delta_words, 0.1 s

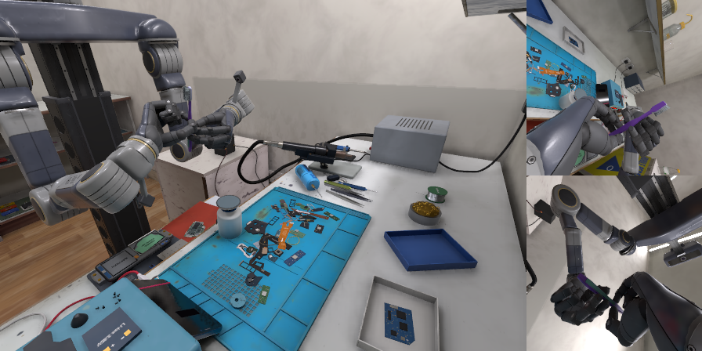R -162 132 566, 80 -17 58, -60 -34 73, 0, tips 17 35 106, 19 56 108, 7 44 65, -9 41 57, -21 41 52. L -172 166 569, -79 -5 -61, -56 -36 75, 6, tips 15 -35 125, 24 -56 126, 6 -57 126, -10 -43 56, -22 -42 51. Base. Camera 1149, -2 45 89, 100 4 0

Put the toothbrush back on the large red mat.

R right 0 tipaway 0 open 1t501507496i502492495m500500499r499500499l500500500 L right 0 close 6t500501500i500500500m500500500r500501501l500500500 B500500500
